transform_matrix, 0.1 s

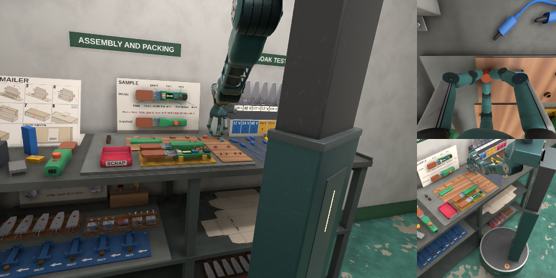R 529 -402 38, 0 0 -100, -55 83 0, 16, tips 0 -17 151, 13 8 151, -15 8 151. Base. Camera -313 537 357, 67 -70 -27, -70 -71 8
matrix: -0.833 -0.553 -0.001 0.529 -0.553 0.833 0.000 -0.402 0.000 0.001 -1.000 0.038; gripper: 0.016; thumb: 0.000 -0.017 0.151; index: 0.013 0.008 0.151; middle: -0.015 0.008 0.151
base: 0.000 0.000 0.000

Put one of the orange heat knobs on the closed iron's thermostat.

matrix: -0.826 -0.564 -0.001 0.524 -0.564 0.826 0.001 -0.388 0.001 0.001 -1.000 0.058; gripper: 0.001; thumb: 0.000 -0.001 0.142; index: -0.007 -0.004 0.139; middle: 0.006 -0.004 0.138
